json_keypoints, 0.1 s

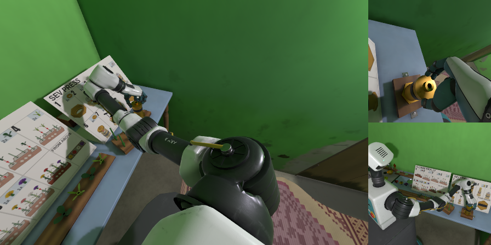R 582 -394 124, 0 0 -100, -38 -93 0, 50, tips 9 12 124, 26 76 126, 6 77 125, -10 43 56, -22 42 51. Base. Head -56 47. Camera 78 -53 624, 32 -57 -75, -83 -56 7
{"arm": {"points": [582.0, -393.6, 244.4, 595.4, -361.4, 124.4, 569.2, -425.9, 124.4], "thumb": [8.5, 11.5, 123.8], "index": [26.1, 75.7, 125.5], "middle": [6.5, 76.6, 125.2], "ring": [-10.3, 43.0, 56.0], "little": [-22.0, 41.9, 50.5]}, "base": [0.0, 0.0, 0.000], "head": [-0.979, 0.821]}

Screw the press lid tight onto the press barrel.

{"arm": {"points": [581.3, -392.6, 243.7, 591.8, -373.2, 123.7, 570.3, -411.0, 123.6], "thumb": [22.5, 47.6, 115.9], "index": [22.4, 57.4, 121.2], "middle": [5.4, 58.4, 119.9], "ring": [-10.6, 42.5, 55.9], "little": [-21.3, 41.1, 50.9]}}
